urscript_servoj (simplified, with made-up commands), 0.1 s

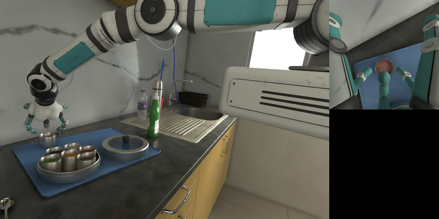R joints -29 83 38 141 -38 34, 829 316 933, 55 -14 -83, -79 -41 -46, 104, tips 0 -118 127, 112 -36 130, 24 33 147, 12 -17 93, -39 -12 147. Torso joints 854. Base. Camera 7 502 1204, 68 -70 -22, -70 -71 9
servoj([-0.5047, 1.4562, 0.6718, 2.4679, -0.6629, 0.5890])
rq_move(88)
set_thumb([0.000, -0.118, 0.127])
set_index([0.112, -0.036, 0.130])
set_middle([0.024, 0.033, 0.147])
set_ring([0.012, -0.017, 0.093])
set_little([-0.039, -0.012, 0.147])
set_torso([0.854])
set_base([0.000, 0.000, 0.0000])

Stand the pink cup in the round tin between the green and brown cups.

servoj([-0.5044, 1.4995, 0.6269, 2.4685, -0.6635, 0.5879])
rq_move(87)
set_thumb([0.000, -0.118, 0.128])
set_index([0.112, -0.036, 0.129])
set_ring([0.012, -0.017, 0.094])
